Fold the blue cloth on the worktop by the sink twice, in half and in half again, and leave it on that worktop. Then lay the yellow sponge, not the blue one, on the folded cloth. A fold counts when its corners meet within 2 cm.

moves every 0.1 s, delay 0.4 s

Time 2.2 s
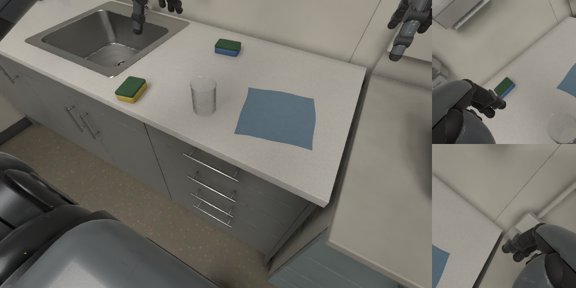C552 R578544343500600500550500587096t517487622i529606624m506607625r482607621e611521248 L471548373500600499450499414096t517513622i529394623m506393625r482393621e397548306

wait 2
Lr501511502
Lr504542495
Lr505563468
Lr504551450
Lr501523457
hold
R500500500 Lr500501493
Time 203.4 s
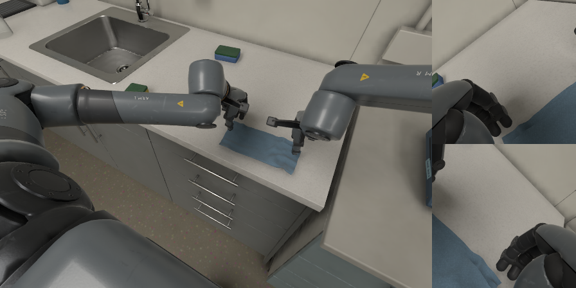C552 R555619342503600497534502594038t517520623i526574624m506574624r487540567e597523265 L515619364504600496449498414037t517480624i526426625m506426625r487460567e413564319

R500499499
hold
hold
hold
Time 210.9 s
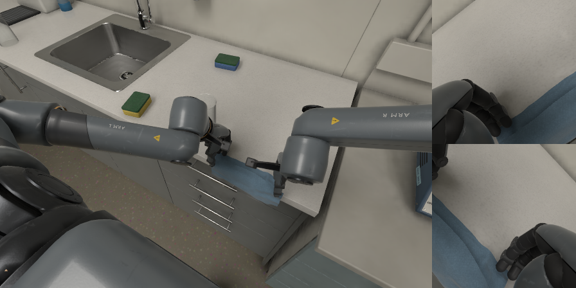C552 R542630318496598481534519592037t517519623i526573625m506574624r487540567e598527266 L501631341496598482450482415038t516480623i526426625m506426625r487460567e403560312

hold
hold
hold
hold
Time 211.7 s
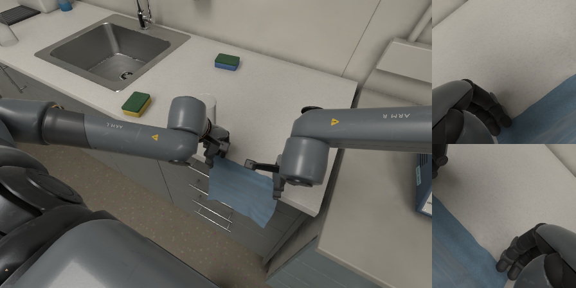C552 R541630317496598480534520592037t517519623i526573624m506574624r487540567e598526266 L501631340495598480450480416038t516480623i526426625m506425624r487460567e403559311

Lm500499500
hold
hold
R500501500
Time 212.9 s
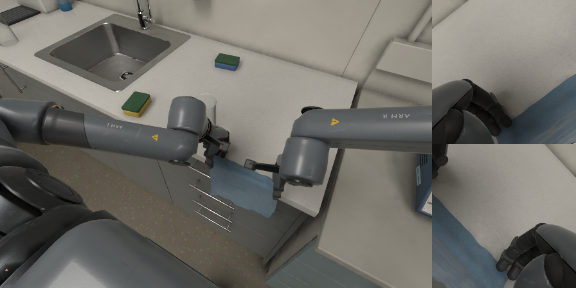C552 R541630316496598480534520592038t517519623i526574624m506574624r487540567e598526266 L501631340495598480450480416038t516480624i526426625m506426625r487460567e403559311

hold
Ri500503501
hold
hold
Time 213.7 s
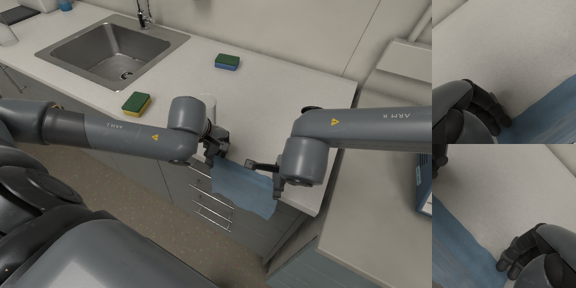C552 R541630317496598480534520592038t517519623i526574625m506574624r487540567e598526266 L501631340495598480450480416038t516480624i526426625m506426625r487460567e403559311

hold
hold
Ri500503500
L500501500
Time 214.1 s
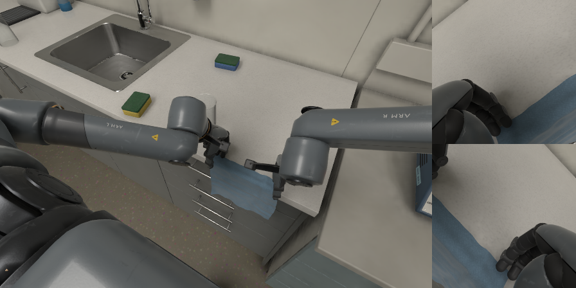C552 R541630317496598480534520592038t517519623i526574625m506574624r487540567e598526266 L501631340495598480450480416038t516480624i526426625m506426625r487460567e403559311

hold
L500502500
R500502500
hold
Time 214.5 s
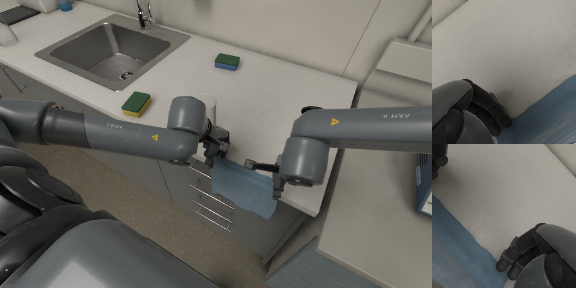C552 R541630316496598480534520592038t517519623i526574625m506574624r487540567e598526266 L501631340495598480450480416038t516480624i526426625m506426625r487460567e403559311

hold
R501502501 L501502500
R504502503 L503502502
R507502506 L506502506500500500500
R511503509 L510503510
R514504511 L513503512
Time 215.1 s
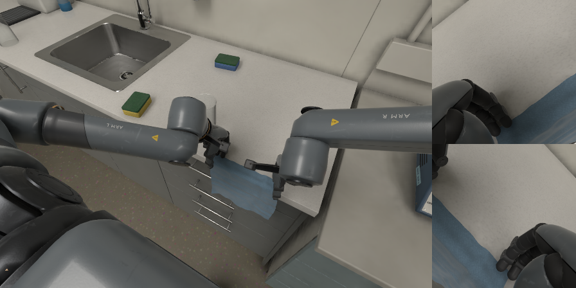C552 R541630317496598480534520592038t517519623i526574625m506574624r487540567e598526266 L501631340495598480450480416038t516480624i526426625m506426624r487460567e403560312

R515504512500500499500 L513504512500500500500
R514504513 L513504513501500500500i500498500m500497501
R513504513 L512504514i500497500
R513504514500501500500i501506501 L511504515500500500500i500496500m500496501
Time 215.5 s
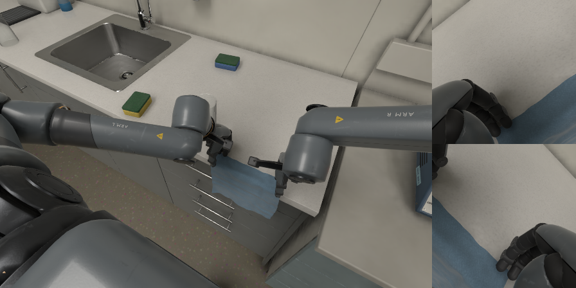C552 R544630320496598481534520592037t517519623i526573624m506574624r487540567e599527265 L504631343495598481450481416036t516480624i526427625m506427624r487460567e406564314

R513505515 L510505516m500495502
R512505516500500500500i501507501 L510505516500500500500i500496501
R511505516i501508501 L509505517m500494502
R511505516500500499500i501509501 L509505517500500500500m500494502
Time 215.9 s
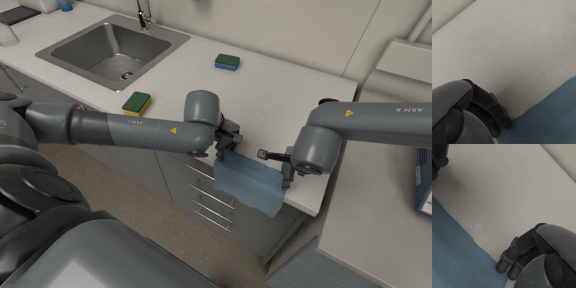C552 R549630325497598481534519592037t517519623i526571624m506574624r487540567e600528265 L509631349495598482450482415036t516481624i526428624m506428624r487460567e411568317

R511505517 L509506517m500494502
R510505516i501510501 L508506517i500496501m500494502
R510505514 L508506516
R508505511 L506506512m500493502
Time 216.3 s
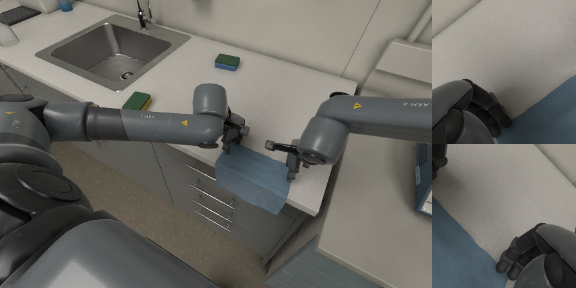C552 R554630332497598483534517592036t517519623i526571624m506574624r487540567e600530265 L514631355496598483450483415037t516481624i526427624m506427624r487460567e416571320

L503506506
R502505503i501509502 L500506503
hold
Lm500494502
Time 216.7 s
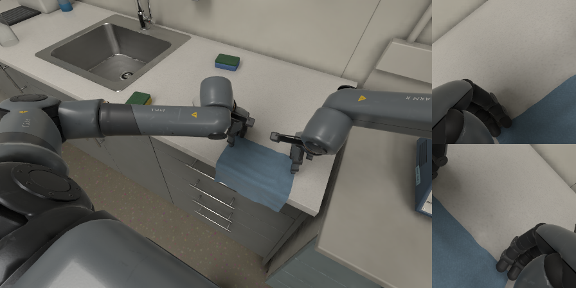C552 R557630338497599483534517592038t517519623i526574624m506574624r487540567e600532266 L517631361496599483449484415037t516481624i526426625m506427624r487460567e420573322

hold
Li500497500
hold
R503506504 L501506505
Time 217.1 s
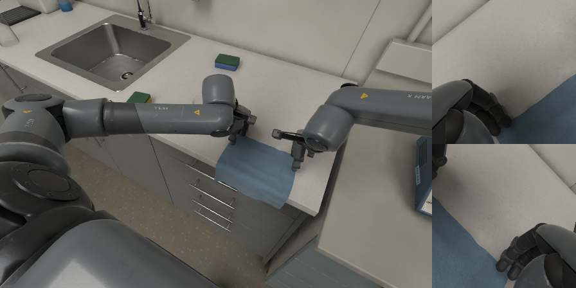C552 R558630339497599484534516592038t517519623i526574625m506574624r487540567e600532266 L518631362497599484449484415038t516481624i526426625m506426624r487460567e420573322

R506505509 L504505510
R509505514 L507505515
R511505518i501509500 L510505518499499500500i500499500m500495502
R512505519 L511506520
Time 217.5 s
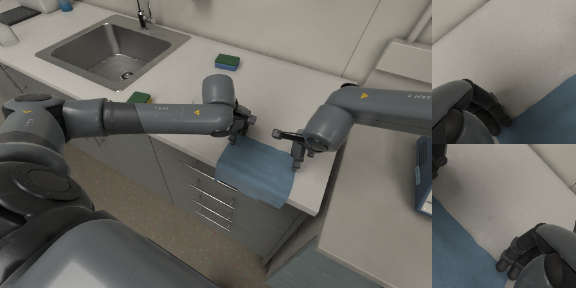C552 R558630339497599484534516593038t517519623i526574625m506574624r487540567e600532266 L518631362497599484449484415038t516480624i526425625m506426624r487460567e420573323

R512506519 L511506520
R512506519 L510506520i500499500
R513506519i501506500 L510506520
R513506519 L510506520i500499500
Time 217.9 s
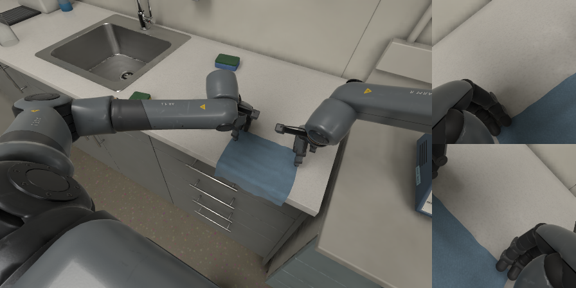C552 R561630345497599483534517592039t517519623i526576625m506574624r487540567e599534267 L521631368497599483450484415038t516480624i526425625m506426624r487460567e425574325

R512506519i500505501 L511506520i500499500
R511506518 L511507519i500500501m500493502
R511506517 L509507518i500501500
R510506514 L507506515m500492503
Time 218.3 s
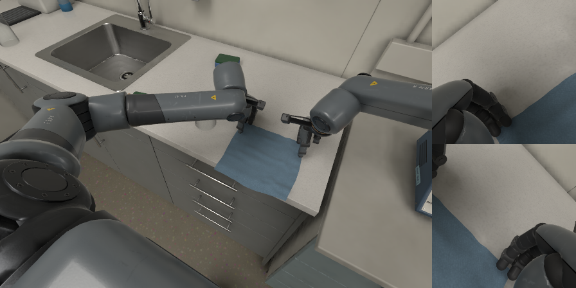C552 R566630353497599483534517592039t517519623i526576624m506574624r487540567e598539269 L526631376497599483450484415038t516481624i526425625m506427624r487460567e432575327

R508506511 L506506512i500499500
R505506507 L505506508
R503506504
Lm500491502
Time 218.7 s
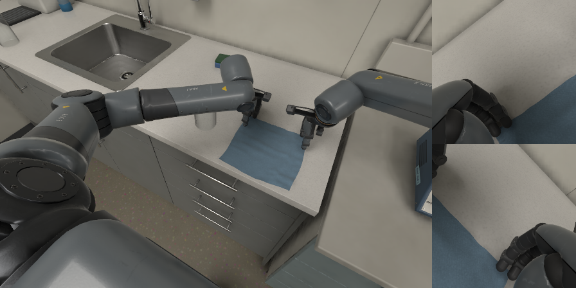C552 R570630360497599484534516592038t517519623i526574625m506574624r487540567e596542271 L530631383497599483450484415037t516481624i526427625m506427624r487460567e438576330

L500507502
hold
R501499499 L498499500m500491502
R500487495 L496487497
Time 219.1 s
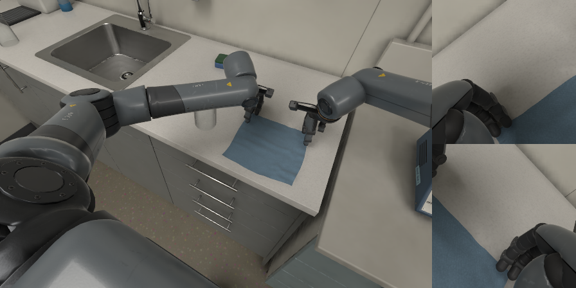C552 R572630362497599484534516593038t517519623i526574625m506574624r487540567e595543271 L531631385497599484450484415037t516481624i526426625m506427625r487460567e440576330

R497479484501501499500i500503500 L488477488501502500500
R492476469504501499500i500496499 L477471474504505499500m500504499
R490476458505500499500i499494499 L469471464506506499500m500507498
R489477456505500499500 L467472463506506499500m500507498e454476483
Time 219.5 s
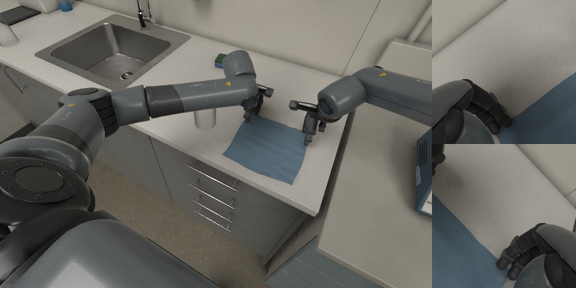C552 R571628360497598483534517592041t517519623i527580625m506574624r487540567e596541269 L530629384497598483450483415041t516481624i526426625m506419626r487460567e438575329

R490481458505501499500 L469475466504506499500e457469482
R491482460504501499500i500499500 L471476468504505499500e460466479
R493484464503500499500 L474479471504505499500
R494486469503500500500 L478482475503504499500
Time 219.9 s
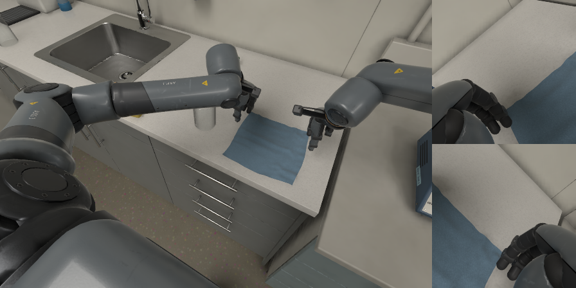C552 R568618345499600490535509593038t517519623i526575625m506574624r487540567e604527260 L518617371497600491443491418039t516481624i526426625m506424625r487460567e420567324

R495491480502501500500 L486488483501503500500
R498497492 L495495493
hold
hold
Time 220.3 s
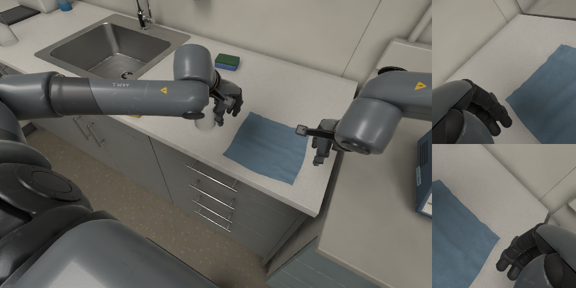C552 R565611328500600497536503593038t517519623i526574625m506574624r487540567e609518250 L506607359499600498438498422038t516481624i526426625m506426624r487460567e404552314

hold
hold
hold
R499499499 L499500499
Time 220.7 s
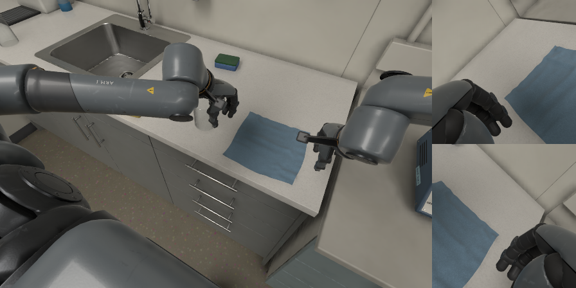C552 R564610326500600498537502593038t517519623i526574625m506574624r487540567e609517248 L505606357498600498436497423038t516481624i526426625m506426624r487460567e403549312

hold
L500500500
hold
hold
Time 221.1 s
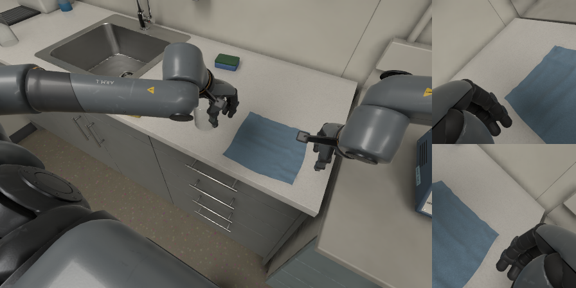C552 R564610326500600497537502593038t517519623i526574625m506574624r487540567e609517249 L505606357498600498436497423038t516481624i526426625m506426624r487460567e403549313

R500501501 L501501500
R498505508500499500500 L508507504501499500500
R496510516500498500500 L516514509
R495514525501498500500 L524520514501499499500
R495516529501498500500 L529524516501498499500
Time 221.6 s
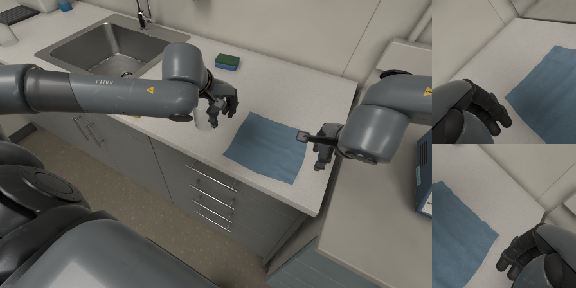C552 R564610326500600497537502593038t517519623i526574625m506574624r487540567e609517249 L505606357498600498437497423038t516481624i526426625m506426624r487460567e403549313

R494519528501498500500 L529526515501498499500
R494522524 L526527512501498499500
R496525516501499500500 L518528508
R498525509 L510527504
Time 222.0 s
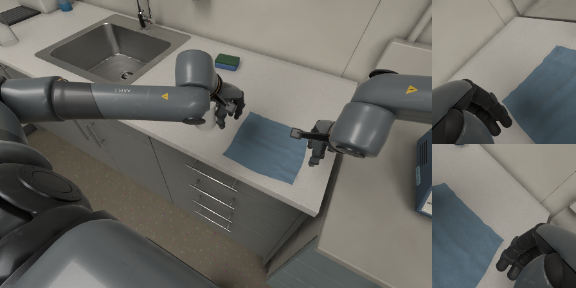C552 R562615335500600498534502594038t517519623i526574625m506574624r487540567e605522256 L513613361499600499438498422038t516481624i526426625m506426624r487460567e412564319

R499522505 L505522502
R499516503 L502516501
R500510501 L501510501
R500506499 L500506500
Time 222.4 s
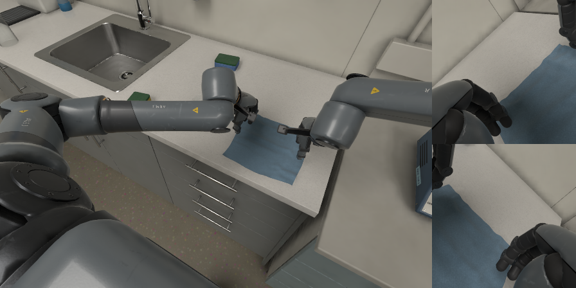C552 R560625344500600498532502595038t517519623i526574625m506574624r487540567e601530263 L523625366499600499440499420038t516481624i526426625m506426624r487460567e421575321

R500505499 L500504499
R500505499 L500504499
L500504500
L500505501t501500500
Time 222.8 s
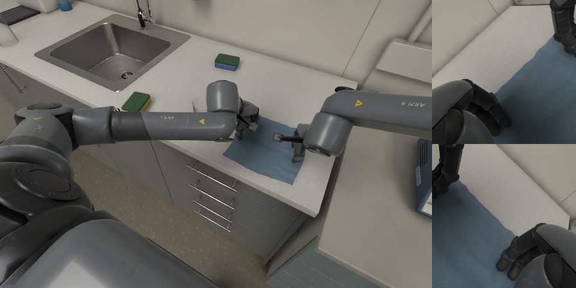C552 R560631345500600499533501595038t517519623i526574625m506574624r487540567e600534265 L524632366500600500440499420038t516481624i526426625m506426624r487460567e422578320

L500506501
hold
Ri500499500
hold
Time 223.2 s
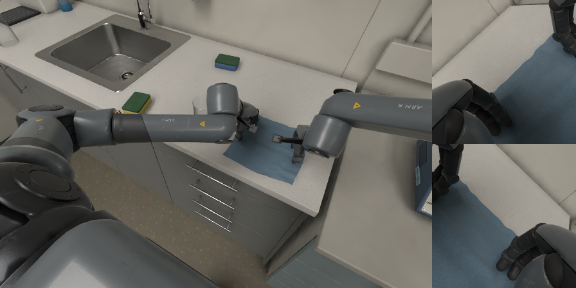C552 R560632346500600500533500595037t516520623i526575624m506574624r487540567e600534266 L524632367500600500440500420038t516481623i526426625m506426624r487460567e422578321

Rt501502500i500497500m500497500 Lt501497500i500504500m500503500
Rt500504500i500496500m500496500 Lt501496500i500505500m500504500
Ri500496500m500496500 L499505500m500504500
Ri500496500m500496500 Lt500495500i500505500m500504500
Rt501504500i500496500m500496500 Li500505500m500504500
Rt501505500i500496500m500496500 Lt500495500i500505500m500504500
Ri500496500m500496500 L500506502499500501500i499505500m500504500
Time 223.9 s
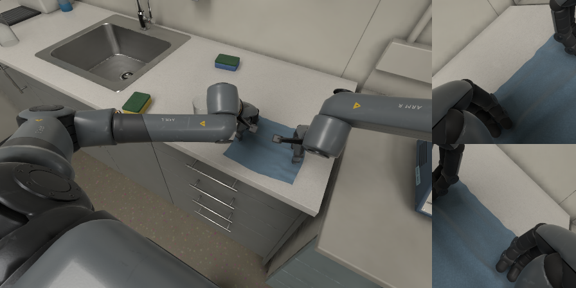C552 R559632346500600499533501595033t516521623i526571624m506570624r487540567e600534266 L524632367500600500439500420033t516480623i526430625m506429624r487460567e422578321

Rt501505500i500496500m500496500 Lt501494500i499505500m500504500
R502506501t501506500i500496500m500496500 L499506501t501495500i499505500m500504500
Ri500496500m500496500 L499506500t500495500i499506500m500504500
R502505501499500500500t501507500i500495500m500496500 Lt500495500i499506500m500505500
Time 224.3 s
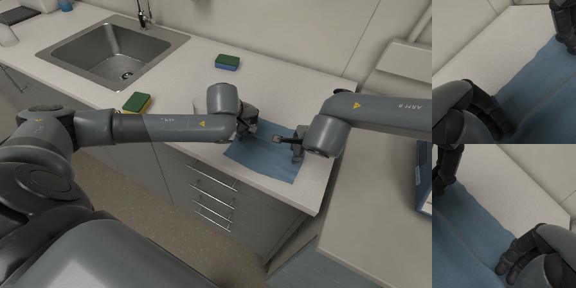C552 R559632346500600499532501595027t516523624i525567624m506566624r487540567e600534266 L524632367500600499439499420025t516477624i525435625m506434624r487460567e423578321

Rt501508499i500495500m500496500 Lt500494500i499506500m500505500
R502505501t501507499i500495500m500496500 Lt501493499i499506499m500505500
Rt500507500i500495500m500496500 Lt501493499i499507499m500505500
Ri500495500m500495500 Lt501493499m500505500
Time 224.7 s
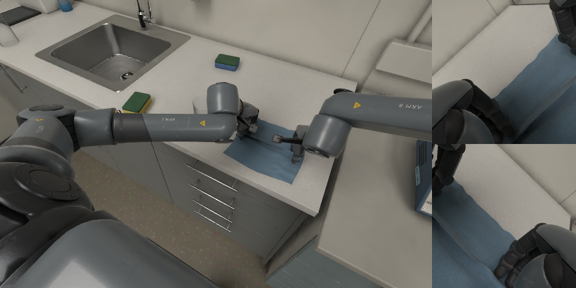C552 R559632346499600499532502595019t516526624i525563625m506561624r487540567e600534266 L524632367500600500439499420016t516473624i524442625m506439624r487460567e423578321

R501506499t500504500i500495500m500495500 Li500505500m500505500
Rt500505500i500495500m500495500 Lt500494500m500505500
R502506501499500500500t500506500i499495500m500495500 L499506501499500500500t500494500m500505500
Rt500506500i500495500m500495500 Lt500494500m500504500
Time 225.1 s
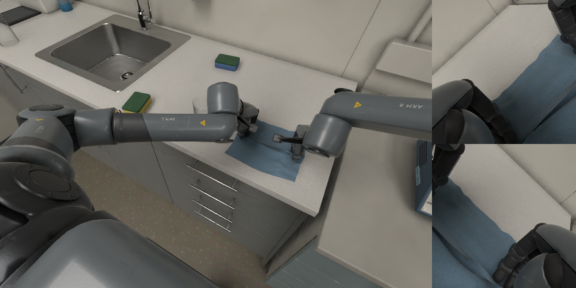C552 R559631346499600499532501595006t517533624i524557625m506555624r487540567e600534266 L524632366499600499439499420005t516469624i524449625m506446625r487460567e423578321

R502506501t501508499i500495499 Lt501493500
Rt501509499 L500506502t501492499
R502505501499500500500t501507498 Lt501490497i500502499m500504498
Rt502518494i499492497m500492496r500500498 Lt502480493i499508497m500509495r500500498
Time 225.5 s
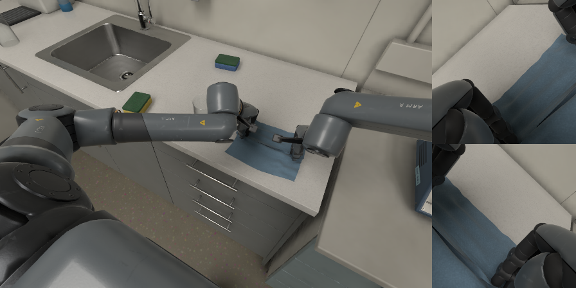C552 R559631346499600498532502595000t516535625i524552625m506549625r487540567e600534266 L524632366500600499439499421000t516465624i524451624m506451625r487460567e423578321

R502506501t503527489i499486494m500488493r500500497 L500506501499500501500t504471487i499514494m500514492r500500497
Rt505533486i499484493m500485492 Lt504470487i499514494m500514492r500500497
Rr500500497 L499506501t504472487i499513494r500500497
Rt505533486m500486492r500500497 Lr500500497
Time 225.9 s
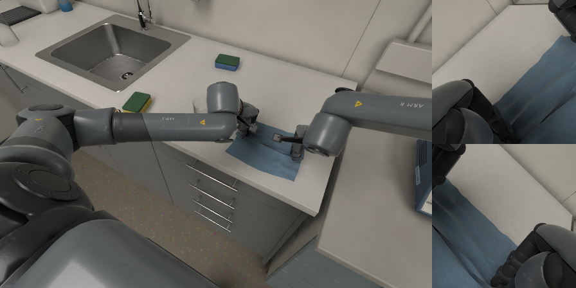C552 R559631345499600498532503595000t516536625i524550625m506549625r487540566e600534266 L524632366500600499439499421000t516462624i524451624m506451625r487460566e423578321

Rr500500497 Lr500500497
Rr500500497 Lr500500497
R503503500r500500497 L499503501r500500497
R502492501 L499492501
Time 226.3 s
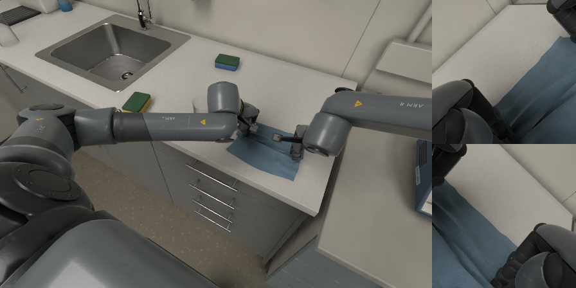C552 R559631345499600498532502595000t516537625i524548624m506548625r487540562e600534266 L524632366499600498439498421000t516460624i524452624m506452625r487460562e423578321

R501482501r500501498 L500483501m500513492r500499498
R500484500 L500485500
Lr500499499
Rr500501499 L500499499r500499499
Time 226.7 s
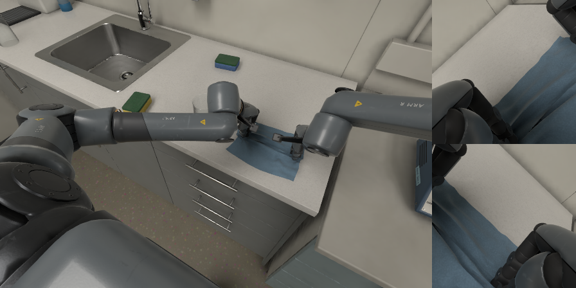C552 R559630345499600497532503595000t516537625i524548624m506548625r487540559e600533265 L524631365499600498439497421000t515459623i524452624m506454624r487460559e422577321

Lr500498499
R501501501r500501499 Lt501500500i500498500m500495500r500500503
Rr500501499 Lr500501506
L501500500t502492497i500503498m500500498r500501504
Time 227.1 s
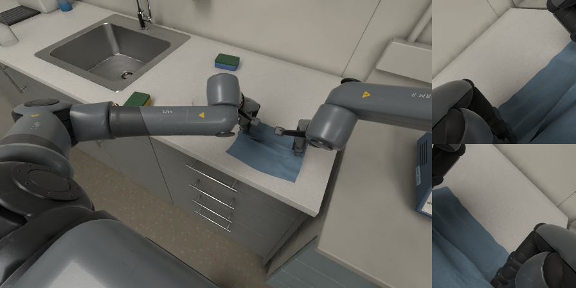C552 R559626345499600498532503595000t516537625i524548624m506548625r487541557e601531264 L524627366499600498439498421000t515458623i524452624m506454624r487459557e422576322

L501501501t503485495i499508497m500506497r500499497
Lt501493498i500503499m500502499r500500497
Lt501499499i500501499m500499500r500499497
Lt500499499i500501499m500499500r500499500
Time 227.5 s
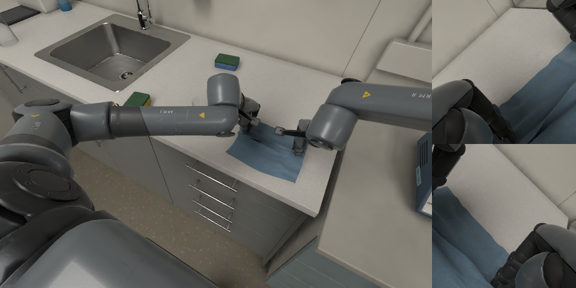C552 R559626345499600497532503595000t516537625i524548624m506548625r486543556e601531264 L524627366499600498439497421000t516459623i524449625m506450624r487459561e422576321

Lr500500502
hold
Lr500501502
hold
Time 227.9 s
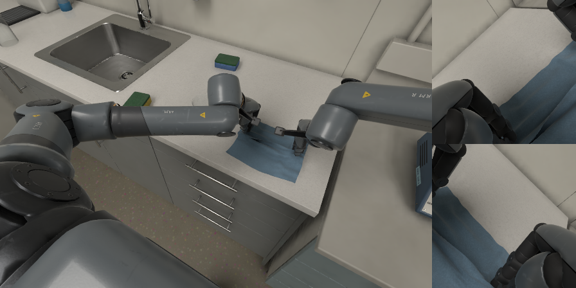C552 R559626345499600497532503595000t516537625i524548624m506548625r486543556e601531264 L524628366499600498439497421000t516458623i524448624m506450624r487458558e422576321

hold
L499498500t500499499i500501500r500500501
L497495499t500504500i500496501m500495501r500500502
L496493498t500514501i501487501m500489501r500501504
L496492498t500520501i502484501m500477502r500501505
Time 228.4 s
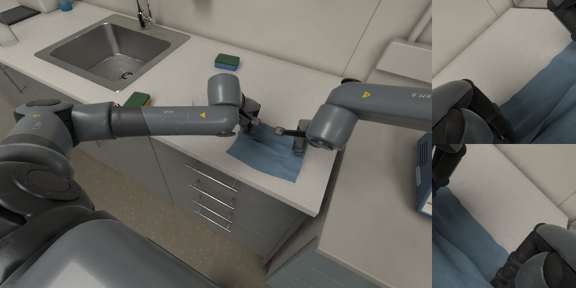C552 R559626345499600497532503595000t516537625i524548624m506548625r486543556e601531264 L524628366499600498439497421000t516458623i524448624m506450624r487459560e422576321

L497493499i502484499m500482500r500501504
L498495500i501490499
Lm500497499
hold
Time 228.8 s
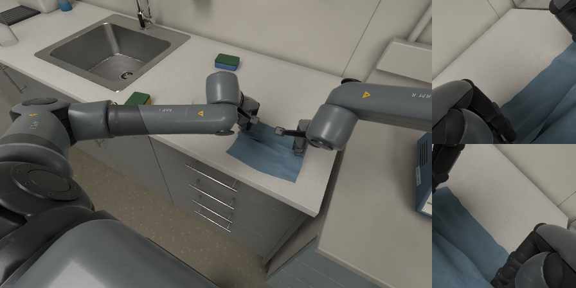C552 R559626345499600497532503595000t516537625i524548624m506548625r486543556e601531264 L523625365499600498439497421009t516467623i525440625m506442625r487459563e421574321

Lt501500500i500501500m500501500
Li500501500
hold
hold
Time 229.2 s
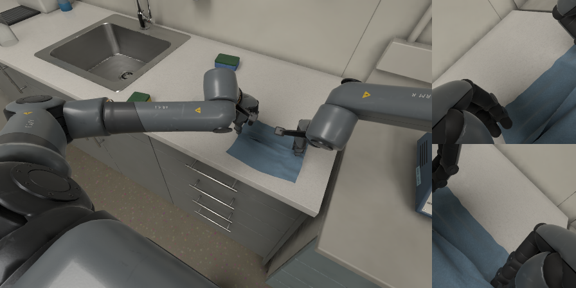C552 R559626345499600497532503595000t516537625i524548624m506548625r486543556e601531264 L522624365499600498439498421035t516479623i526427625m506427624r487460566e420573321

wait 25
L506504499501499500500
L512510499502498499500
L510513500
L505513500
L501508500
hold
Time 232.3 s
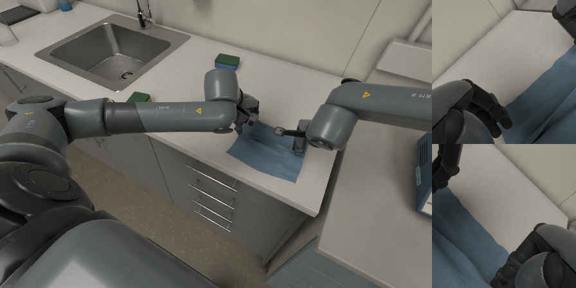C552 R559626345499600497532503595000t515537625i524548624m506547625r486543556e601531264 L524625365499600499440498420034t517479623i526428625m506428625r487460566e423576322

hold
hold
hold
hold
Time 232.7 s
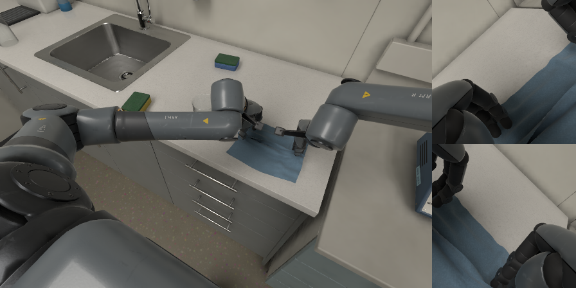C552 R559626345499600497532503595000t515537625i524548624m506547625r486543556e601531264 L526629365500600499441499419034t517479623i526428625m506428625r487460566e424578321

hold
L500499500
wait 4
L500502499
L500503499
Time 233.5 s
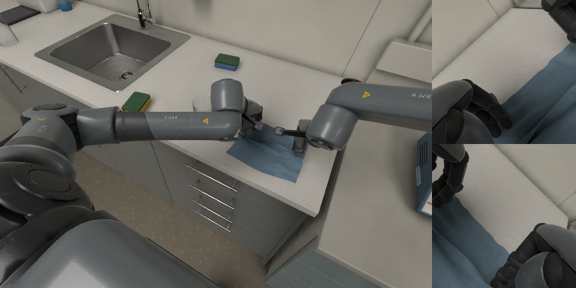C552 R559626345499600497532503595000t515537625i524548624m506547625r486543556e601531264 L526629365500600499441499419034t517479623i526428625m506428625r487460566e424578321

L500503500
L500503500
L500503500
L500503500
L500503500
